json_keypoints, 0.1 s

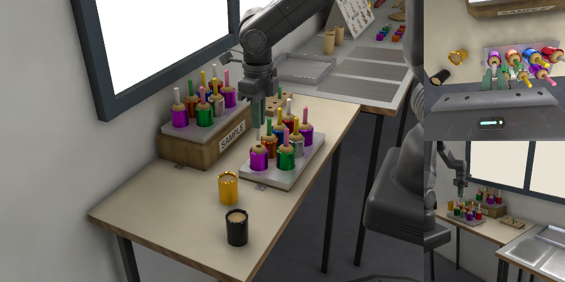R 442 90 155, 0 0 -100, 0 -100 0, 11. Base. Camera 60 863 607, 48 -72 -50, -85 -52 -7
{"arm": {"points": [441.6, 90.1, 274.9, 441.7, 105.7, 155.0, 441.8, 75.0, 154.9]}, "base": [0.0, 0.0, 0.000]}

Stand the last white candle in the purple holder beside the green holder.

{"arm": {"points": [441.3, 90.1, 271.2, 441.6, 103.7, 151.2, 441.6, 76.9, 151.2]}, "base": [0.1, 0.1, 0.000]}
